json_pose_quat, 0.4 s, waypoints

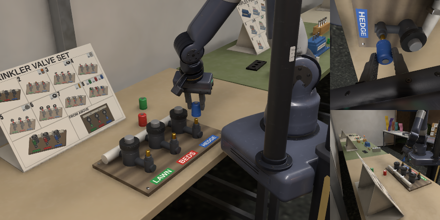R 274 186 127, 26 -23 -94, 67 74 0, 29. Base. Camera -670 701 646, 82 -36 -44, -42 -91 -5
{"arm": {"position": [0.274, 0.186, 0.127], "rotation": [0.164, 0.353, 0.919, -0.062], "gripper": 0.029}, "base": [0.000, 0.000, 0.000]}

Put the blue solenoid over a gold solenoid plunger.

{"arm": {"position": [0.274, 0.187, 0.099], "rotation": [0.161, 0.354, 0.919, -0.059], "gripper": 0.021}}
